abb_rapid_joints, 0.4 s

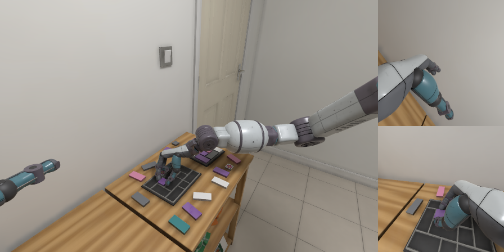R joints 34 37 -31 97 33 -45 60, 739 -184 30, 15 55 -82, 96 -27 0, 15, tips 23 31 153, 24 79 155, 9 54 85. L joints 39 22 2 102 63 -50 58, 814 227 383, 36 -93 -9, -93 -37 8, 119, tips 21 13 152, 30 -130 154, 6 -130 154. Torso joints 525. Camera 455 361 596, 27 -85 -46, -95 -31 2
T_ROB_R: MoveAbsJ [34.3,36.9,-31.2,96.7,32.6,-44.9,59.8], vmax, fine, tool0;
T_ROB_R: g_MoveTo 15.1;
T_ROB_R: Set_thumb [22.9,31.4,153.1];
T_ROB_R: Set_index [23.5,79.4,155.2];
T_ROB_R: Set_middle [8.9,54.4,85.0];
T_ROB_L: MoveAbsJ [38.8,22.2,2.5,101.6,63.0,-49.5,58.5], vmax, fine, tool0;
T_ROB_L: g_MoveTo 119.0;
T_ROB_L: Set_thumb [21.4,13.5,151.9];
T_ROB_L: Set_index [29.9,-129.6,153.6];
T_ROB_L: Set_middle [5.8,-130.1,154.5];
Set_torso [525.0];

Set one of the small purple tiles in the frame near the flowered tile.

T_ROB_R: g_MoveTo 15.5;
T_ROB_R: Set_thumb [22.9,30.4,153.1];
T_ROB_R: Set_index [23.4,80.5,155.2];
T_ROB_R: Set_middle [8.9,54.4,84.8];
